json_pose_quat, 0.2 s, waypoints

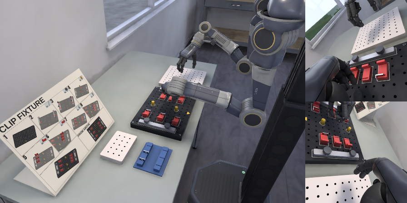R 408 -204 98, 0 0 -100, 62 79 0, 80, tips 15 -1 124, 24 94 125, 6 94 125, -10 40 66, -21 39 59. L 419 65 57, 10 -21 -97, -44 87 -24, 4, tips 18 -33 106, 18 -61 108, 7 -44 73, -10 -40 66, -21 -40 59. Base. Camera 196 962 709, 28 -76 -59, -94 -35 1
{"right": {"position": [0.408, -0.204, 0.098], "rotation": [0.002, -0.326, -0.945, -0.001], "gripper": 0.080, "thumb": [0.015, -0.001, 0.124], "index": [0.024, 0.094, 0.125], "middle": [0.006, 0.094, 0.125], "ring": [-0.010, 0.040, 0.066], "little": [-0.021, 0.039, 0.059]}, "left": {"position": [0.419, 0.065, 0.057], "rotation": [0.025, -0.232, 0.965, -0.116], "gripper": 0.004, "thumb": [0.018, -0.033, 0.106], "index": [0.018, -0.061, 0.108], "middle": [0.007, -0.044, 0.073], "ring": [-0.010, -0.040, 0.066], "little": [-0.021, -0.040, 0.059]}, "base": [0.000, 0.000, 0.000]}

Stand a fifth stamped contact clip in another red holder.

{"right": {"rotation": [0.002, -0.325, -0.946, -0.001], "ring": [-0.010, 0.040, 0.065]}, "left": {"position": [0.449, 0.109, 0.056], "rotation": [0.043, -0.389, 0.914, -0.106], "thumb": [0.018, -0.033, 0.107], "middle": [0.007, -0.044, 0.074], "ring": [-0.010, -0.041, 0.066], "little": [-0.021, -0.039, 0.060]}}
